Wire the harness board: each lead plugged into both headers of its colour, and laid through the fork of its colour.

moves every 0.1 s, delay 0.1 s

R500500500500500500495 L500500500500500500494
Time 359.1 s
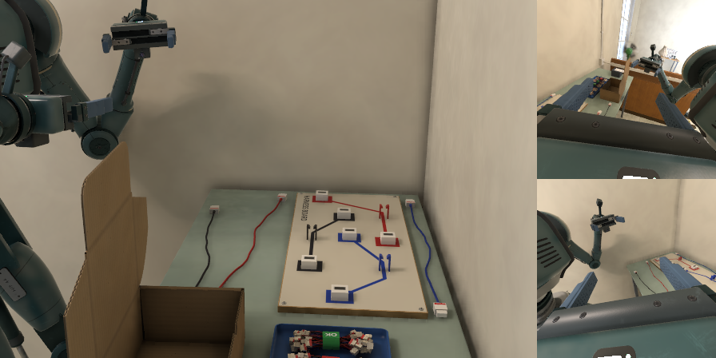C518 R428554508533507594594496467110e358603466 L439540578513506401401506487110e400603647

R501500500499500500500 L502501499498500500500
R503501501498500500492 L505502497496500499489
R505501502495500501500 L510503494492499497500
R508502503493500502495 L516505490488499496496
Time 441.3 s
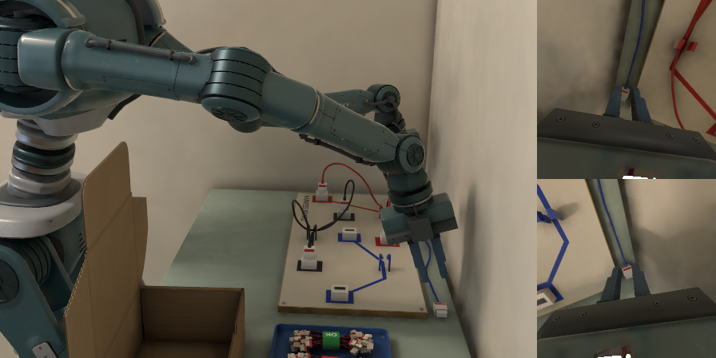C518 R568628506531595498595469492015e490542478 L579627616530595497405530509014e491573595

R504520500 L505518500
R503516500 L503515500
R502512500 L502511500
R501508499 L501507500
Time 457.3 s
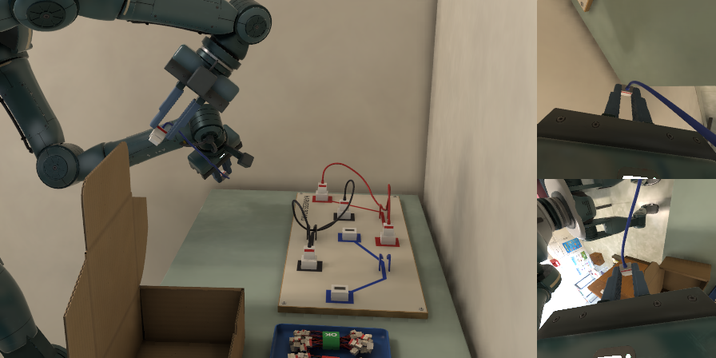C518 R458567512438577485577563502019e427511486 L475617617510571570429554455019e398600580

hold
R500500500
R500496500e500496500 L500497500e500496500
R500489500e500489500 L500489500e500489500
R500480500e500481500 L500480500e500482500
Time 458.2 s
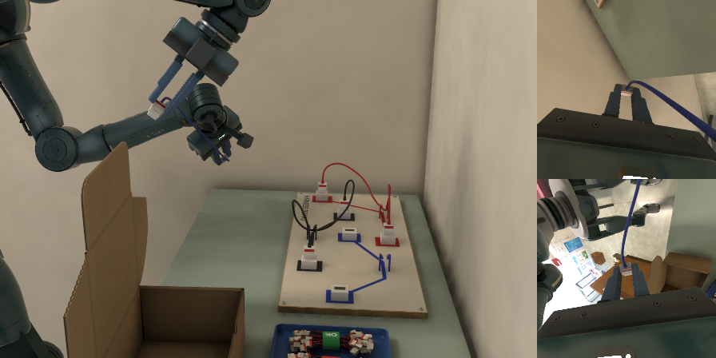C518 R458556512438577485578563502019e426502486 L475606617510571569429554455019e398591580

R500488500e501484500 L500488500e498483501
hold
hold
hold
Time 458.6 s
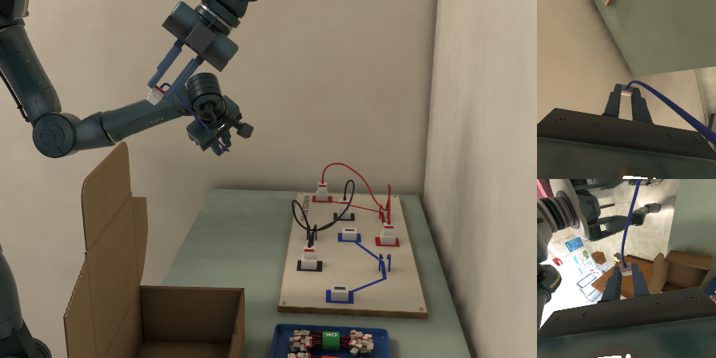C518 R458551512438577485578563502019e427495486 L475601617510571570429555455019e398584580

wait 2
R500500500
hold
B504498500
B513494500
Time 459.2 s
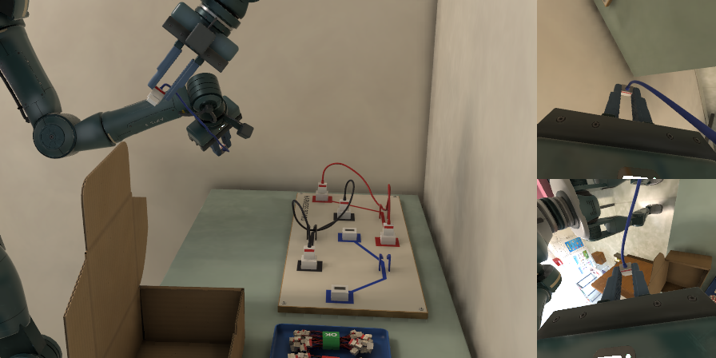C518 R458551512438577485577563502019e427496486 L475602617510571570429554455019e398585580

B524488500
B535481500
B544476500
B551473501
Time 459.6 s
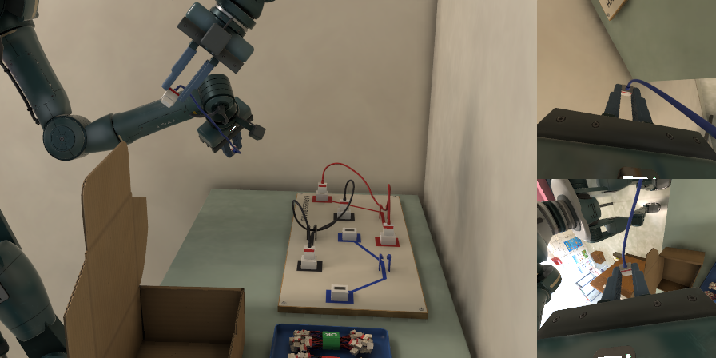C518 R466551507438577485578563502019e435496481 L483602612510571570429555455019e406585575

B556470501
B558469501
B559469500
L500500500 B557470500
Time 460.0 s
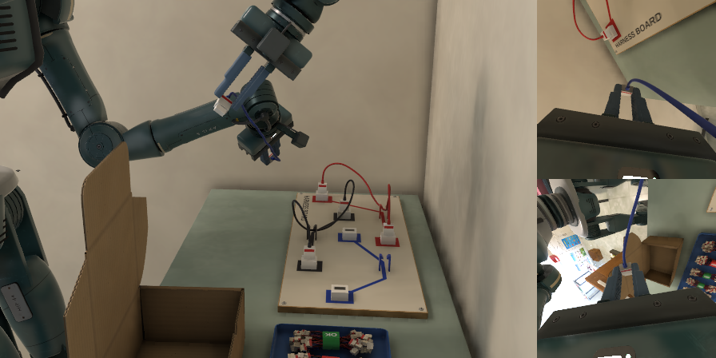C518 R488551493438577485577563502019e456496467 L505602598510571570429554455019e427585561

R500500500 B551473500
B544477501
B535481500
B526486500
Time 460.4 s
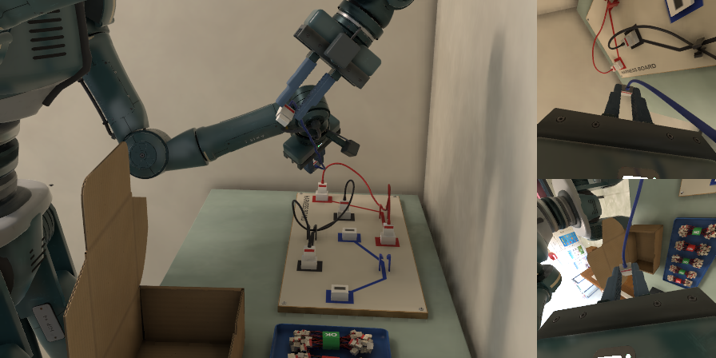C518 R507552480438577485577563502019e477496453 L524602586510571570429554455019e448585547

B515492500
hold
hold
hold
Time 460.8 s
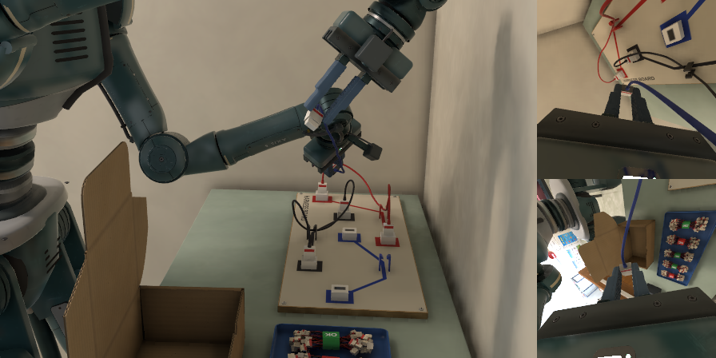C518 R517552474438577485577563503019e485496449 L533602580510571570429554455019e456585543

hold
hold
hold
hold
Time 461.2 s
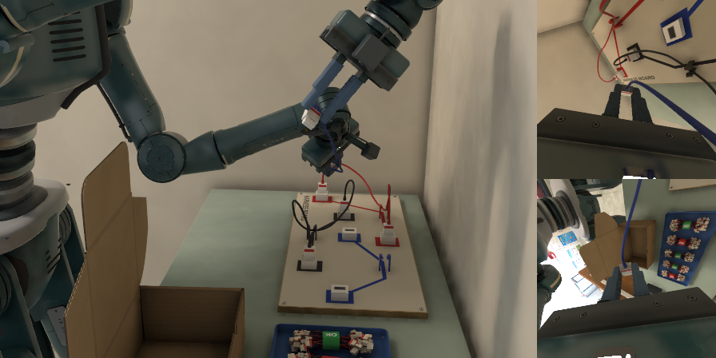C518 R516552475438577485577563502019e484496449 L533602580510571570429554455019e455585543

R499500500502501500500 L500500499500499498500
R498500500505502499500 L500501497500497497500
R497500500510504498500 L500502494499494494500
R495500500514506498500 L500503493499491491500
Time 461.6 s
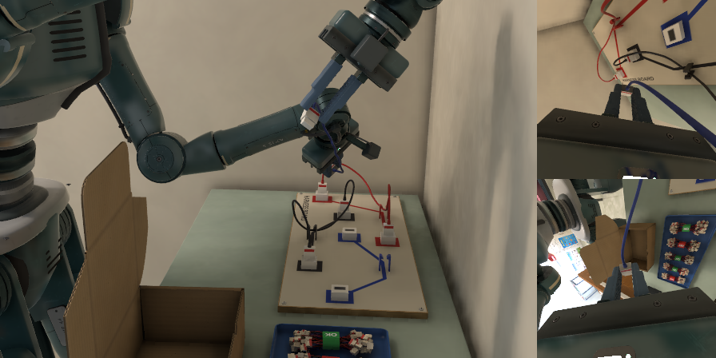C518 R515552475438578489578562504019e484495447 L533602579510570570432556453019e455585542

R493501500519509497500 L500504490499488488500e499501500
R492500500523511497500 L500505488499486486500e499501502
R492499500525511496500 L500505488499485484500e499500500
R492498499526511496500 L500505487499484483500e499500500
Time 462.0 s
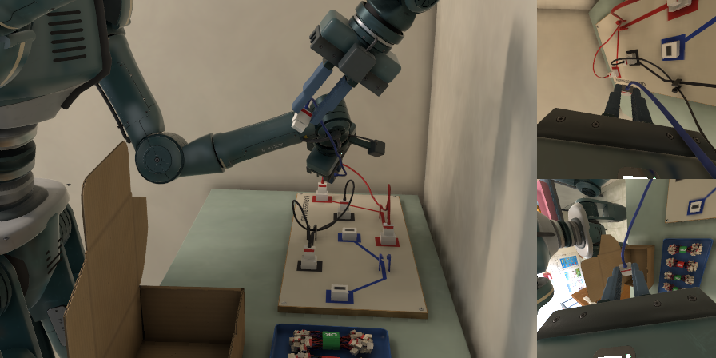C518 R512552475441580515581558510019e481491430 L533603576510570571450565443019e455585541

R492497499526512496500 L500505487499484483500e500500501
R493497499526512496500 L500505488498484484500e500500498
R493497498526512496500 L501505488498484483500e501499496
R493498498526511497500 L501505490498484483500e501499498
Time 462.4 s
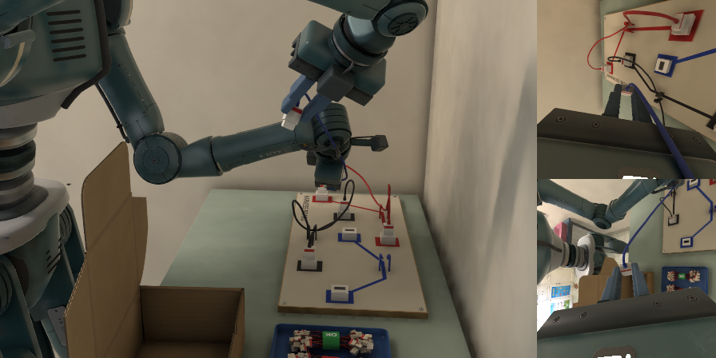C518 R509551475453568557587546516019e474493407 L533606570511569571485572432019e454585541

R493498497526512496500 L501504492499483483500e502499500
R493499497525512496500 L502504494499483484500e503498499
R495504499524513495500 L502504496498483484500e504498499
R497511502522515493500 L502504497498483483500e503498498
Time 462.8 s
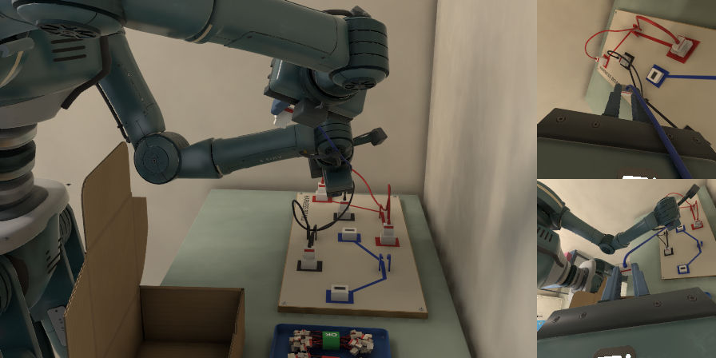C518 R506551475469544584592535515019e464503390 L533607566511568572518570431019e455584540

R499521506520517492500 L502505498498483483500
R501529509517519491500 L503505498499483484500
R503538513515522490500 L503504498498483484500
R505545515513523490500 L503503498498483483500
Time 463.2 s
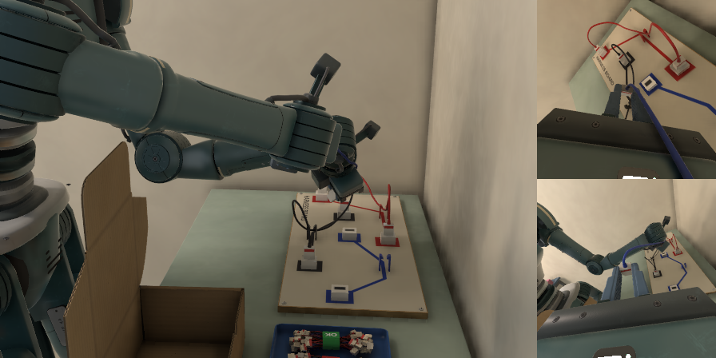C518 R505560478496521598598521499019e454518381 L534609564510567573550560438019e456583538

R507549517509521491500e488554503 L503503499498484483500
R509548518504518492500e493551510 L504503500499484484500
R514547521498512493500e503542517 L505502502499484483500
R519545523493506495500e515530523 L504502503499484483500
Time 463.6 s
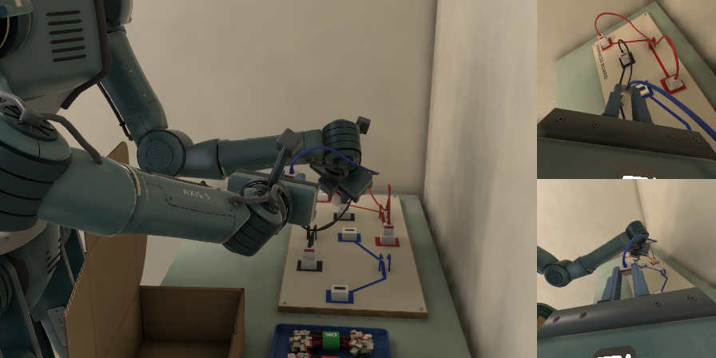C518 R508579486526509596596510473019e449540381 L536610564509567574576543452019e457582536

R525543527487499498500e534508530 L504502504498484483500
R529541528481494501500 L505502505498484484500
R531538527478490502500 L505501505498484484500
R531537526477489503500 L504502504499485484500
